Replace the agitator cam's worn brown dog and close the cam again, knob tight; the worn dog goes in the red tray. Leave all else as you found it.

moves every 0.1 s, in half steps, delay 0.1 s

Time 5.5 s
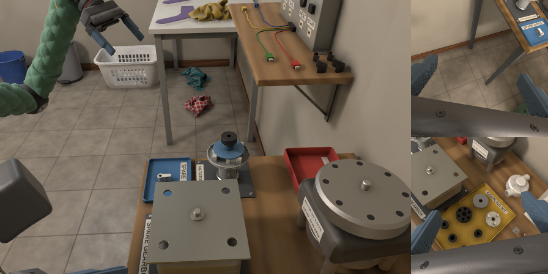C537 R492563279557564551581466452110e441636193 L445577459565565462449500414110e333639497

R498498498 L498496498
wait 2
L501498496500502498500
L503500495502504498500
L504500493502504498500e510500500
L506500493502506498500e515502499
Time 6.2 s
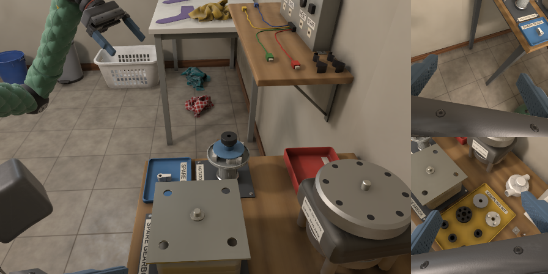C537 R492563279557564551581466452110e441636193 L446577458565565461448502415110e334639497

L508500492502508498500e516502500
L511500488502508498500e518502500
L511502486502508498500e518500500
L514504485503510497500e521504496
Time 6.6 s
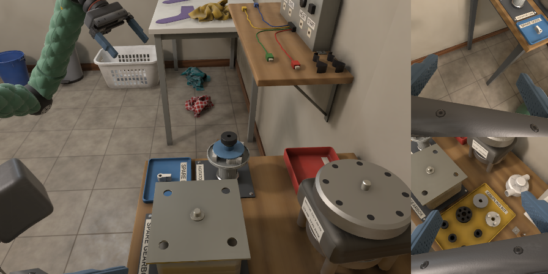C537 R492563279557564551581466452110e441636193 L448578456563566459443504418110e338640496

L516502485505512497500e523504499
L518504483505514497500e527504498
L518502482505514495500e529504498
L519504478505516495500e529504496
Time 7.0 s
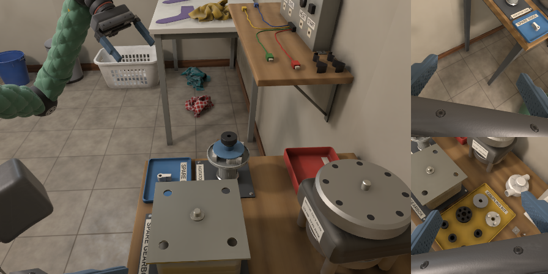C537 R492563279557564551581466452110e441636193 L452580453561565455435508424110e343642495

L522504474505518495500e533502497
L524502475505518495500e535502498
L524504473508518493500e538504496
L527502471508520493500e540502496
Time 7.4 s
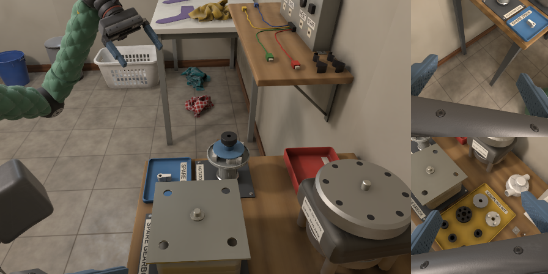C537 R492563279557564551581466451110e441636193 L458581448557565450426514434110e350643495

L528502467508522492500e542502495
L528502465508522492500e544500493
L529502463508524492500e546500494
L529502461508524492500e549498492
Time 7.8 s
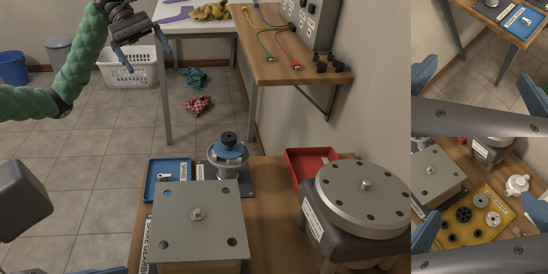C537 R492563279557564551581466451110e441636193 L465582441551565444417522449110e359643493

L529502459510526492500e551496493
L530500457510526490500e551494493
L531500454510526490500e553494491
L531500452510528490500e556494490
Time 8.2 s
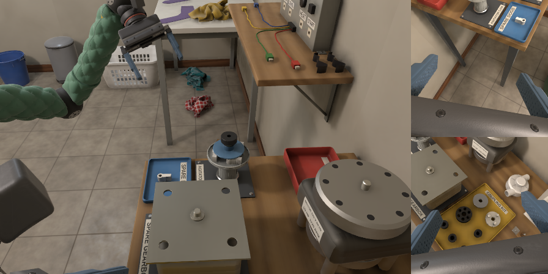C537 R492563279557564551581466451110e441636193 L472584432544567440410531468110e370642492

L529498451511528488500e556492490
L530498449511528488500e556490490
L530498445511530486500e558488488
L528496447511530486500
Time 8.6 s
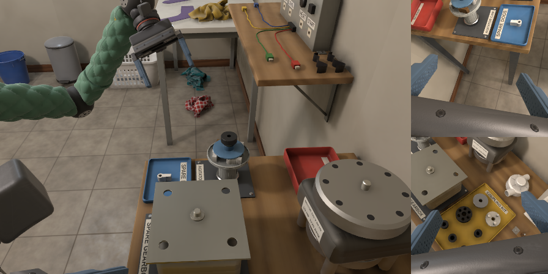C537 R492563279557564551581466451110e441636193 L479584421537568437409540491110e382639490

L526496446513530487500
L527494444513532488500e560478489
L525494442513532487500e560474487
L525494444513532487500e558476486
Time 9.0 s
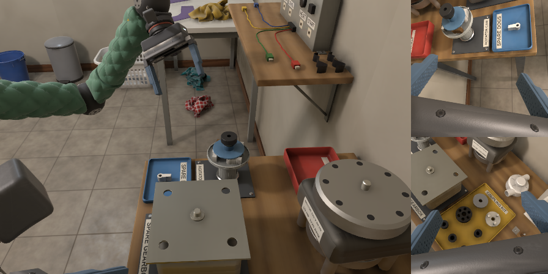C537 R492563279557564551581466451110e442636193 L485584410528572436414548516110e393634488

L523496444513532487500e556474486
L522494446513532487500e556472486
L520494447515530487500e554470485
L518494447515532487500e554466485
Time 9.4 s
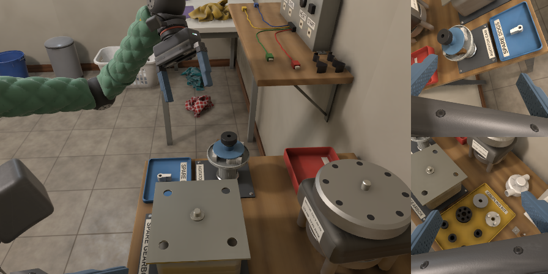C537 R492563279557564551581466451110e442636193 L490584398520576438426553541110e405627486

L517494449513532487500e551468484
L517496449513532487500e551464484
L517496451515532487500e551460484
L514494454515530487500e546458486
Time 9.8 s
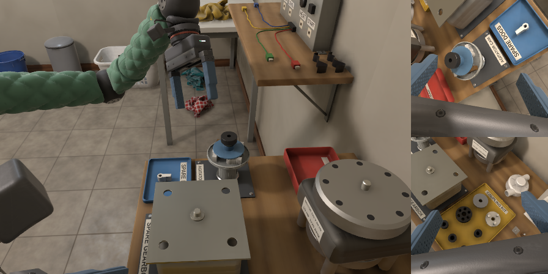C537 R492563279557564551581466451110e442636194 L495583387513581443443553563110e415618483

L514494456515530487500e547456484
L513496460515530489500e542456485
L513498462515530489500e543454483
L510496463515530489500e541454482
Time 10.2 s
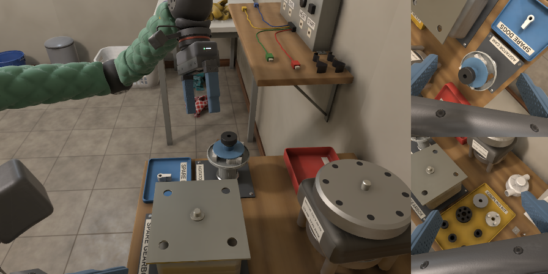C537 R492563279557564551581466451110e442636194 L498583379508586450464549579110e424608481

L509498467516528491500e538454484
L511496470516528491500e536454483
L510498474514526491500e532452485
L509498475514526491500e527452488
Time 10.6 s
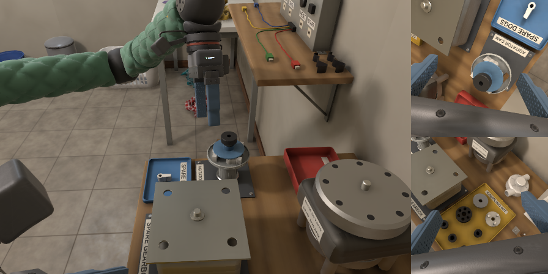C537 R492563279557564551581466451110e442636194 L501584372504591459485541590110e430597479

L508498481514526493500e525450489
L508498483516524493500e526456485
L509498488516522493500e524456485
L508496490513522495500e521452486
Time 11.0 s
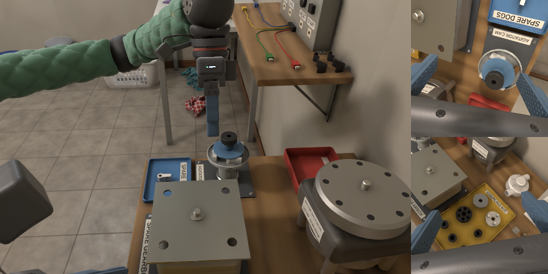C537 R492563279557564551581466451110e442636194 L503584369502595469504531595110e435586477

L508496492513522495500e519456488
L508496493513520497500e517460487
L509496496513518497500e515462489
L508496500511518496500e513460488
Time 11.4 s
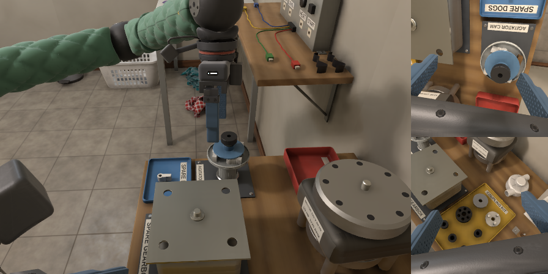C537 R492562279557564551581466451110e442636194 L505584368501598478519521596110e437576476

L506498501511516496500e513464488
L505494503511516496500e511462488
L505498503511514498500e511470488
L507494504511512498500e511470488
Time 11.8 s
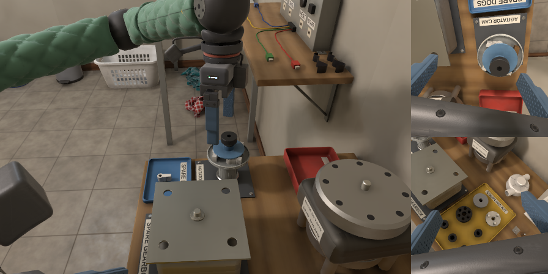C537 R492563279557564551581466451110e442636194 L507584368500599486531513594110e438567475

L505496505511512498500e508470490
L505494507508512500500e506470491
L505494507508510500500
L505494507508508500500e508482490
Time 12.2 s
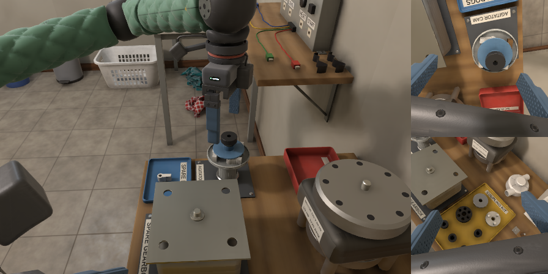C537 R492563279557564551581466451110e442636194 L509583370500600493539506592110e439561474

L503496505506508499500e506480491
L503494505506508499500
L501496504504506499500e506486491
L501496504504506499500
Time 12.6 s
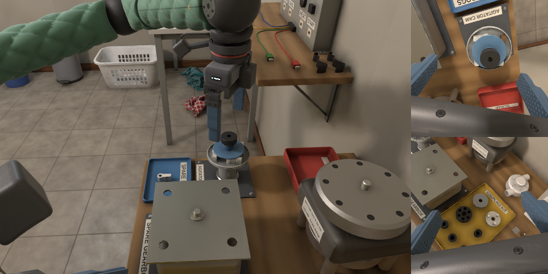C537 R492563279557564551581466451110e442636194 L510583371500600498544502590110e439556473

L501494504
L500496502502502500500e506492493
L500496502502502500500
L500496500502502498500
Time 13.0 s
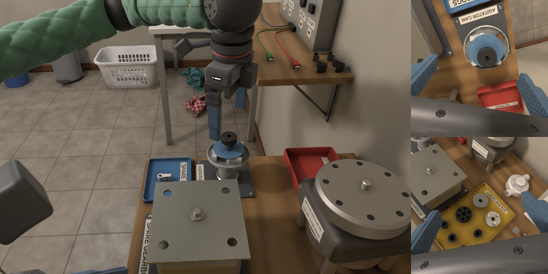C537 R492563279557564551581466451110e442636194 L510583372500600499546501589110e438553473

L498498500
hold
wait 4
L497494497
hold
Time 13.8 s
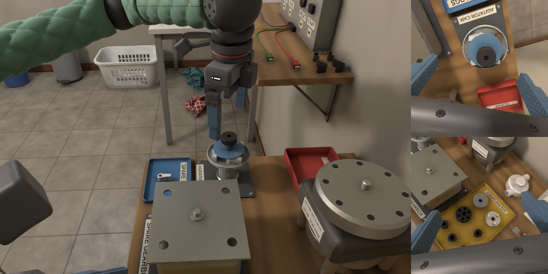C537 R492563279557564551581466451110e442636194 L510583372500600500547500588110e438553473

hold
hold
L499512506500506500460
L502530511500512500460
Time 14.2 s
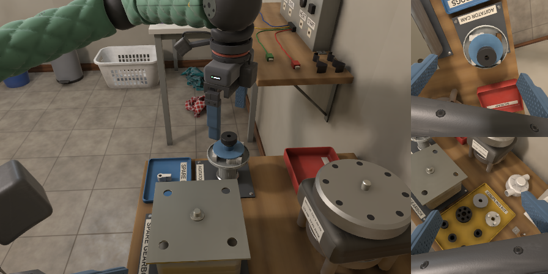C537 R492563279557564551581466451110e442636194 L510584373500600500548500588110e438554473

L503548513500516500460
L501552513500518500460
L498544508500512500461
L498530502
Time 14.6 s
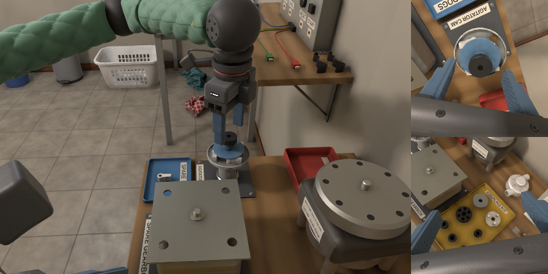C537 R492563279557564551581466452110e442636194 L511594375500600500557500582044e437560475

L498520498
L498512498
hold
hold
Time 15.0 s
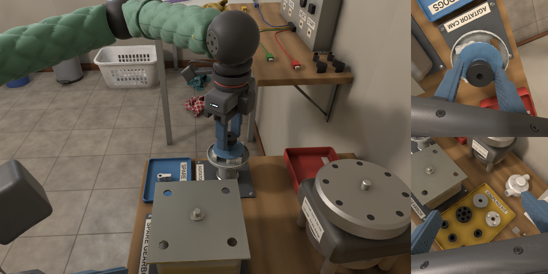C537 R492563279557564551581466451110e442636194 L511598375500600500558500582044e437561476

L498496500500500500460
L498496500500500500460
L498496500500500500460
L498496500500500500460
hold
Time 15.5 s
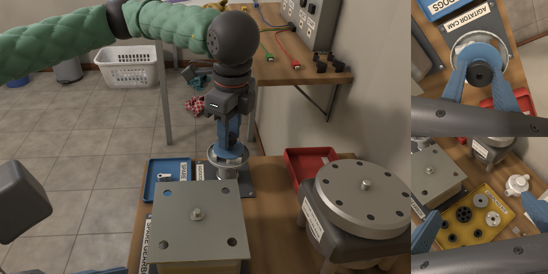C537 R492563279557564551581466451110e442636194 L511598375500600500558500582033e437561476

hold
L498496500500492500500
L498496500500454500500e505498495
L498496500500412500500
L498496500500392500500e506492493
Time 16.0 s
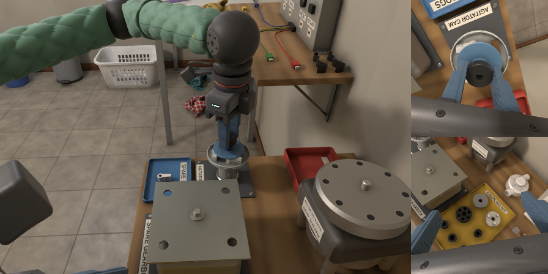C537 R492563279557564551581466451110e442636194 L511598375500600500546500589033e437561476

L498496500500388500500
L498496500500388500500
L498496500500384500500e508498492
L498496500500386500500
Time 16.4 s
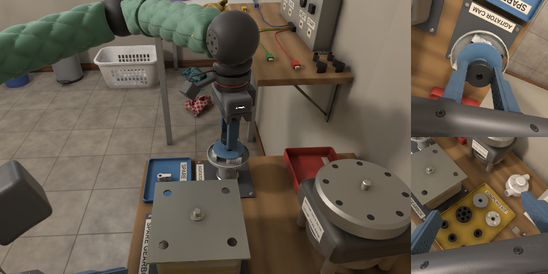C537 R492563279557564551581466451110e442636194 L511598375500600500458500591033e436559476

L498496500500386500500e506492493
L498496500500386500500
L498496500500388500500
L498496500500388502500e506492493
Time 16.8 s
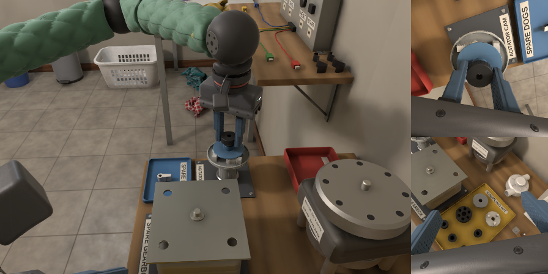C537 R492563279557564551581466451110e442636194 L511598375500600500404500528033e436557476

L496496499500388502500
L496496499500388500500
L496496499502386502500
L496496499500388502500e508490490
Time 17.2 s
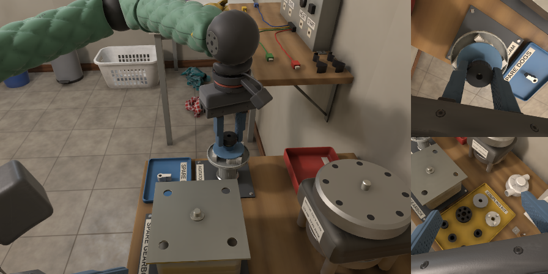C537 R492563279557564551581466451110e442636194 L511598375500600500410500457033e436555476

L496496499500386500500
L496496499500386500500
L496496499500386500500
L496496499500388500500e506492493
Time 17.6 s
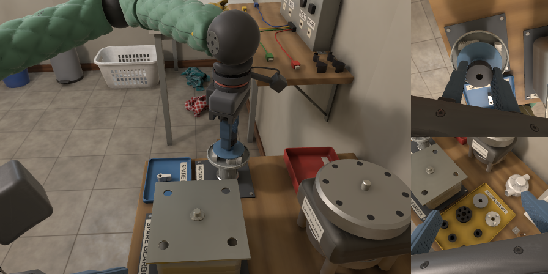C537 R492563279557564551581466451110e442636194 L511598375500600500481500402033e435553476

L496496499500386500500
L496496499500388500500
L496496499500388500500e506494493
L496496499500386500500
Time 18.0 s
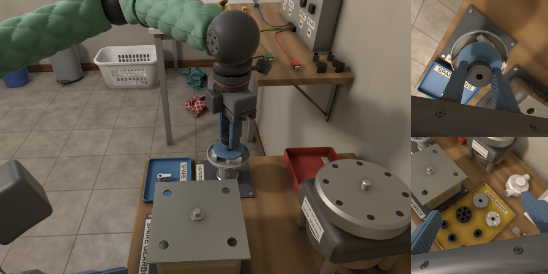C537 R492563279557564551581466451110e442636194 L511598375500600500560500420033e435550476

L496496499500388500500
L496496499500388500500e506490491
L496496499500394500500
L497496497500432500500
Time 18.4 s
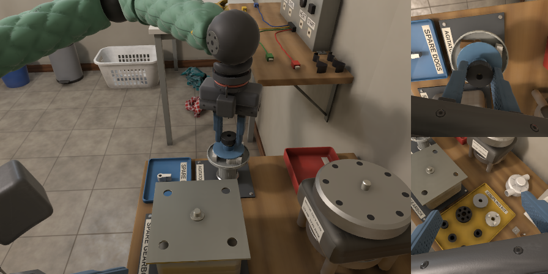C537 R492563279557564551581466451110e442636194 L511598375500600500599500490033e434547476

L497496497500474500500
hold
hold
L496496499500502500510
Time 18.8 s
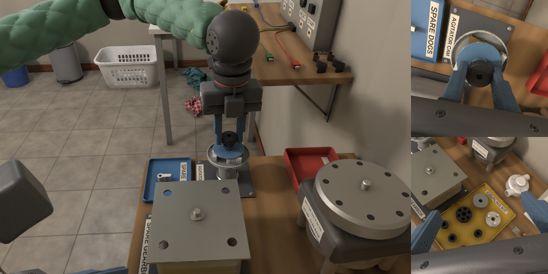C537 R492563279557564551581466452110e442636194 L511598375500600500599500511033e434547476

hold
hold
hold
L498498498500508500500
L500498498500546500500
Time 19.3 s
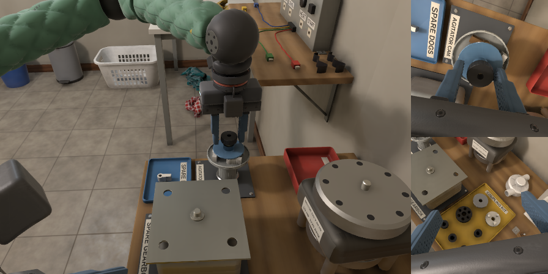C537 R492563279557564551581466451110e442636194 L511597375500600500600500510043e434547476

L498498500500588500500e512512490
L498498500500606500500
L498496500500612500500
L498496500500614500500e510514494
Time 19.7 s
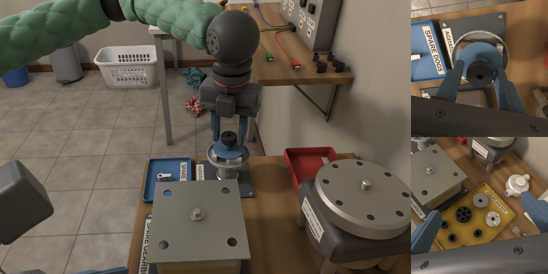C537 R492563279557564551581466451110e442636194 L511598375500600500586500449043e435550476

L498498498500612500500
L498496498500612500500
L496498499500612500500e510516494
L496496499500614500500
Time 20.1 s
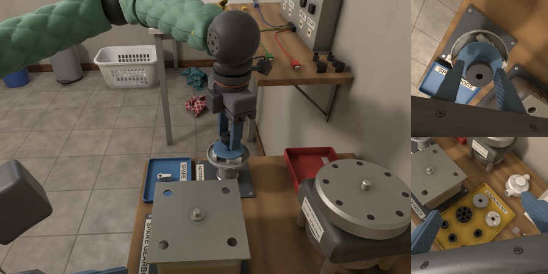C537 R492563279557564551581466451110e442636194 L511598375499600500531500405043e435551476

L498496500498612500500
L498498498498610500500e510512492
L498498500500612500500
L498496500500612500500
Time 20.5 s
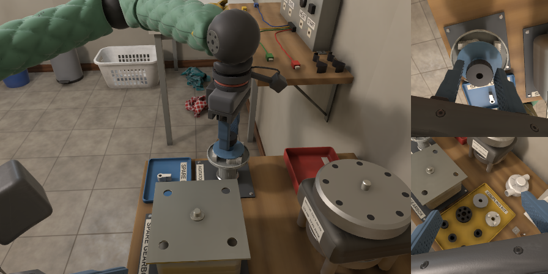C537 R492563279557564551581466451110e442636194 L511598375499600500450499414043e436553476

L498496500500614500500
L498496500500612500500e507512495
L498498498500612500500
L498498498498612500500
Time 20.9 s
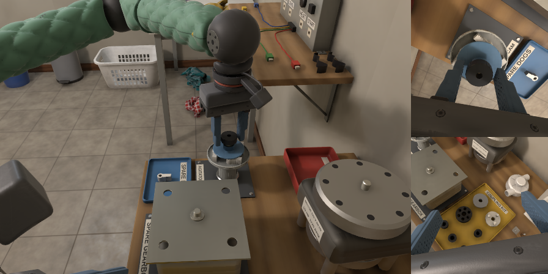C537 R492563279557564551581466451110e442636194 L511597375499600500401499489043e436556476

L498498498498610500500e507514495
L498496500500614500500
L496496499500612500500
L496498499500610500500e508510493
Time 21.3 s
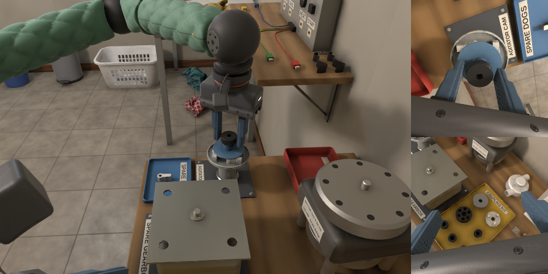C537 R492563279557564551581466451110e442636194 L511597375500600500425500566043e437558476

L498496500500612500500
L498494500500612500500
L498498498500610500500
L498498498500610500500e508508493
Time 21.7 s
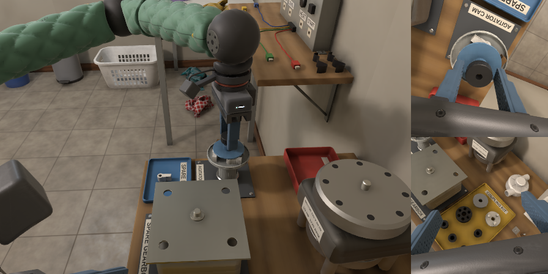C537 R492563279557564551581466451110e442636194 L511597375499600500498500600043e437560476

L498498500500604500500
L498496500500564500500
L498496500500526500500
hold
